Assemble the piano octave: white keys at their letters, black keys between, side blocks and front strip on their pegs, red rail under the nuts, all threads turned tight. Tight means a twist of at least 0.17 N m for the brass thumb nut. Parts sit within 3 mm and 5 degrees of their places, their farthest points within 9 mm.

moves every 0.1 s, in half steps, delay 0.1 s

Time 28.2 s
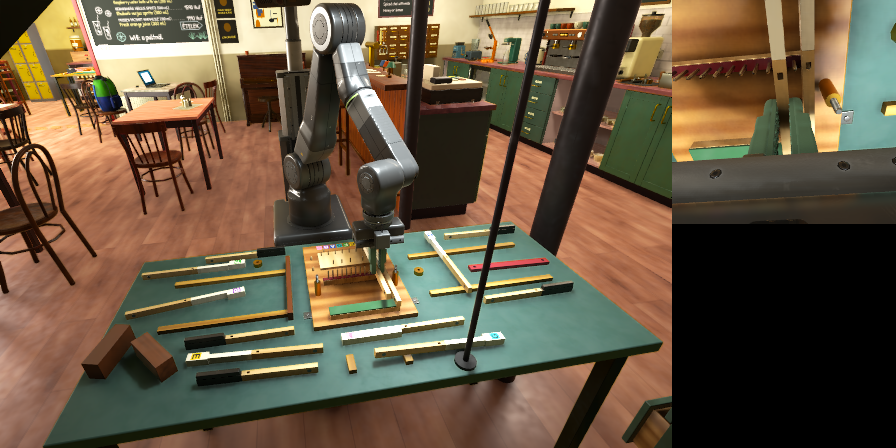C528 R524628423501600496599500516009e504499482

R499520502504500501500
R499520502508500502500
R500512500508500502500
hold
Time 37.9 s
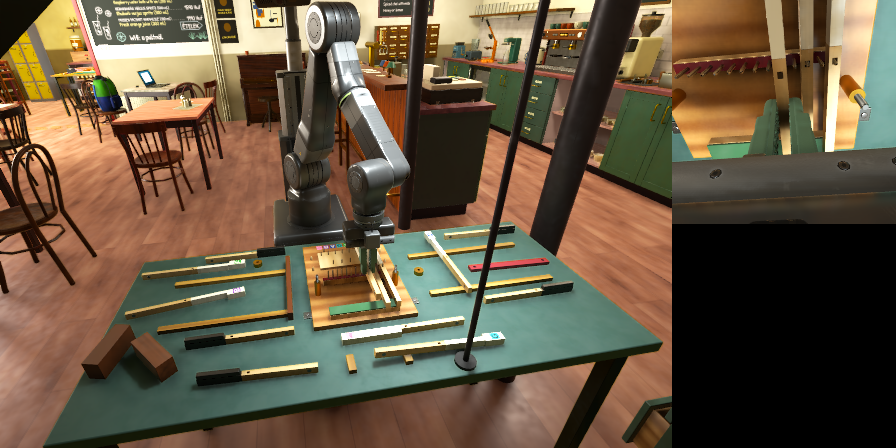C528 R518627422500600495599501516009e501498482

R499518502
R499520502504500501500
R499520502508500500500
R500512500506500500500
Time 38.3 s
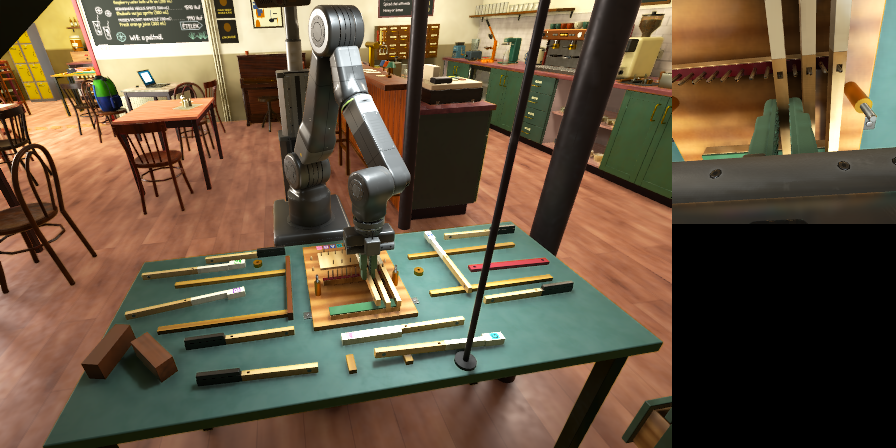C528 R518632422500600498599501516009e503500479

hold
hold
R499500502500500500510
R499500502500500500504
hold
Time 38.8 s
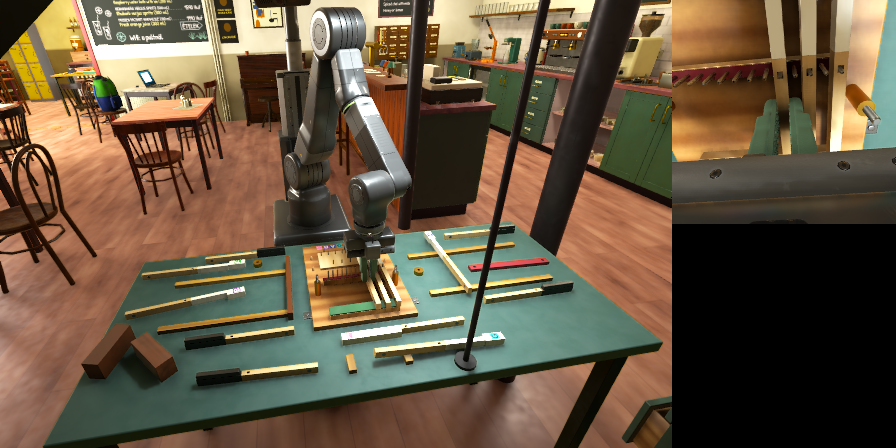C528 R519633422500600499599500516009e504501477

R498498501
hold
hold
hold
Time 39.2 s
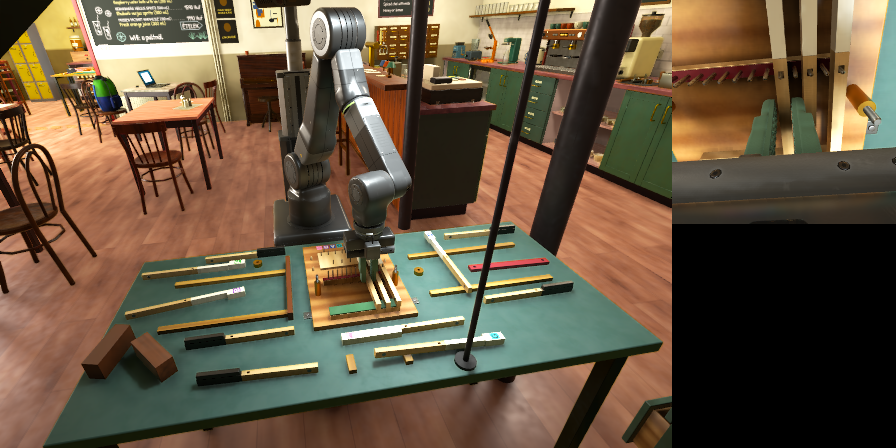C528 R518633422500600499599500516013e504501477

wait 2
R499482502
R495462503500502500500
R474446505500508500500
R447442509500514500511
R416456517500522500500
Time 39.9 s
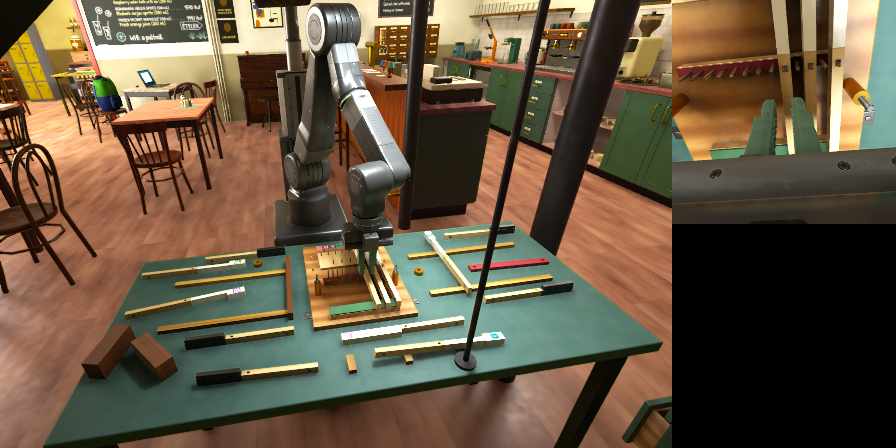C528 R516626422500600500599500513013e500498481

R391478522500530500500
R379492522500538500500
R377498522500546500500
R379500522501548502500
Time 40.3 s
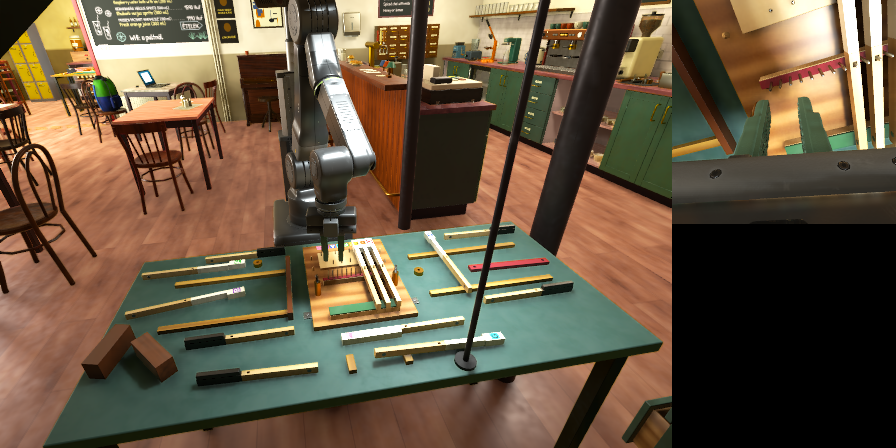C528 R494620426500600500600500491024e488493489

R379500522501548502500
R379500522499550502500
R376500524499550502500
R377500522500550500500
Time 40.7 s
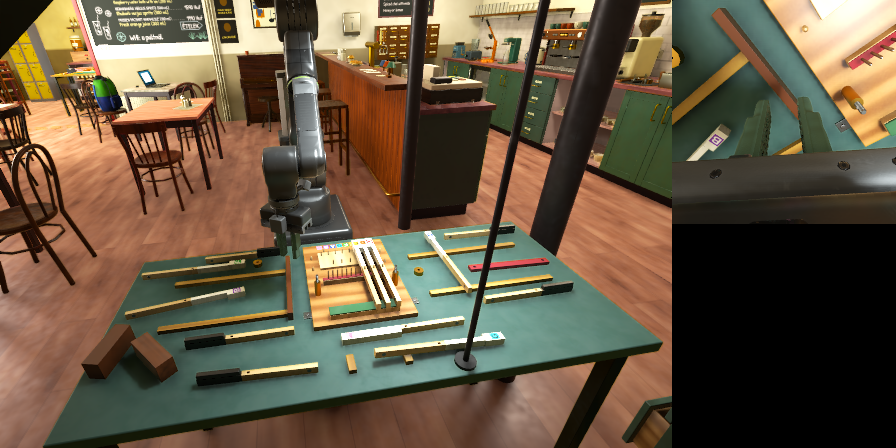C528 R468620431500600500590500456024e479492491

R379500522500550500500
R379500522501550502500
R377500522501550502500
R377500522499550502500
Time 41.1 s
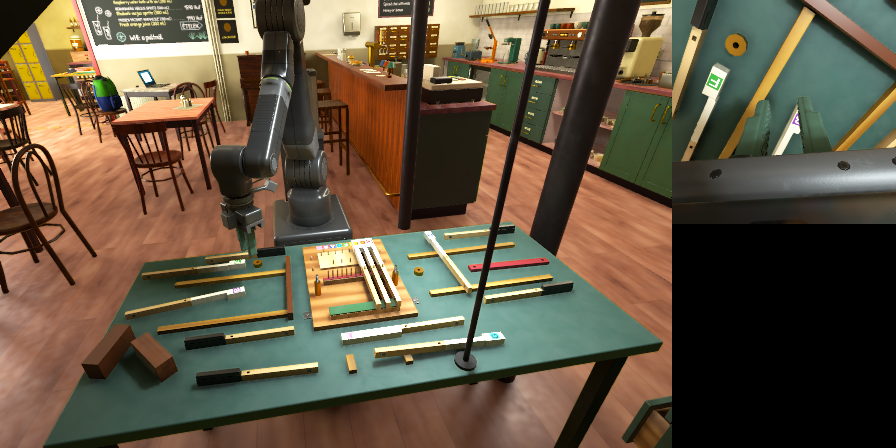C528 R445620436501600500571499429024e470492491

R377500522499548502500
R379502520501544502500
R386504520501540502500
R399512518499532502500
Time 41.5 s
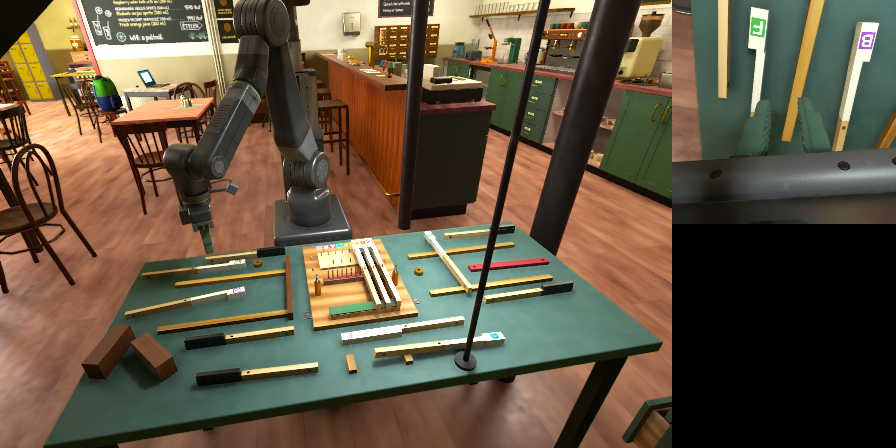C528 R415620441501600500537500407024e459495488

R412520516499524502500
R436528512501516502500
R460534509501510502500
R482532503499506502500
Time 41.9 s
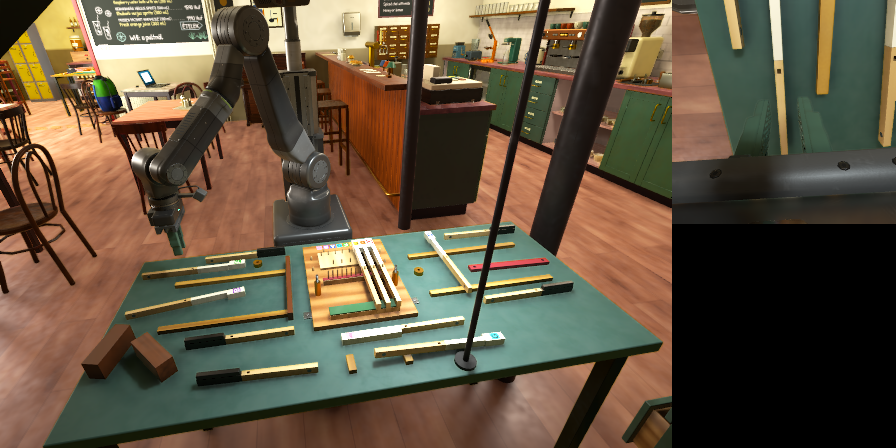C528 R396624445500600500518500402024e447499483

R496524501
R500512500
R502502501500500500500
hold
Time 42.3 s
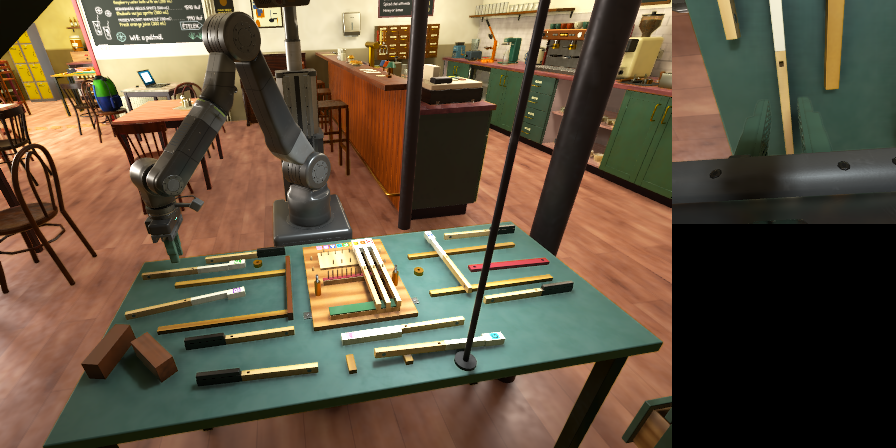C528 R393629445500600500515500401024e444501480

R502498501
hold
hold
R502500501
R504500501
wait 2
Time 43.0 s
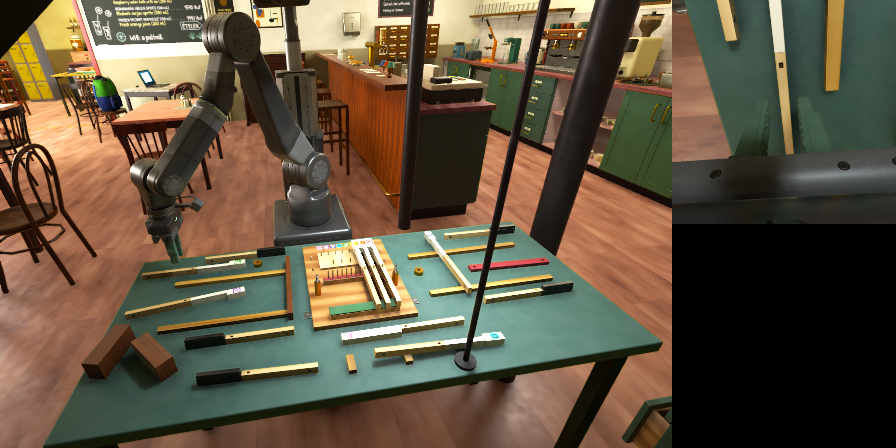C528 R393630445500600500515500401024e444501480

hold
R498518501
R496538501
R496542499
R500534500
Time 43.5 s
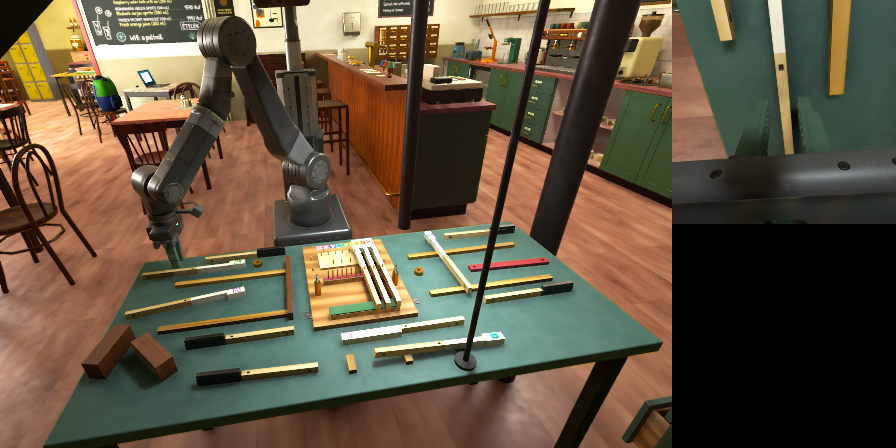C528 R393635445500600500515500401024e441503478

R501524502
R501514502
R501506502
hold
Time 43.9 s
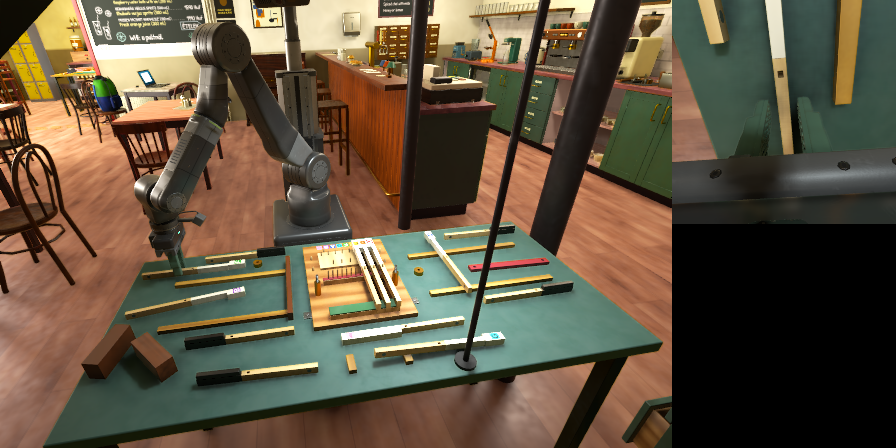C528 R392640445500600500515500401024e439506474

hold
R502498501500500500476
hold
hold
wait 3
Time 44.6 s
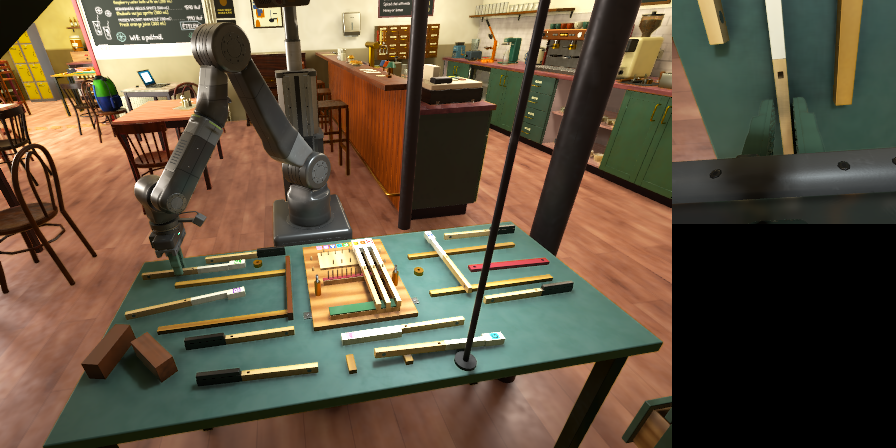C528 R392640445500600500515500401010e438506474

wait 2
R502480501
R502456501
R506428500500496500500
R517412499500490500500
